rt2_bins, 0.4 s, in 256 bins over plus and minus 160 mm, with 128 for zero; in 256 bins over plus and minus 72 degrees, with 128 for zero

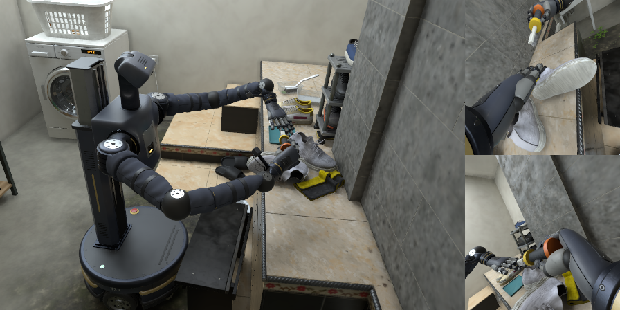R 667 -15 908, -7 98 -17, 85 14 51, 11, tips 16 32 124, 25 64 126, 6 54 124, -10 43 56, -22 41 51. L 620 250 820, 8 -13 -99, -54 83 -15, 29, tips 56 -104 74, 27 -144 97, 4 -153 102, -18 -145 97, -40 -123 85. Base. Camera 585 -1184 1564, -9 85 -53, 99 14 6

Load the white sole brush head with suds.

0 128 128 128 128 128 128 255 128 128 128 128 128 128 128 128 128 128 128 128 128 128 128 128 128 128 128 128 128 176 128 128 128 128 128 128 128 128 128 128 128 128 128 128 128 130 128 127
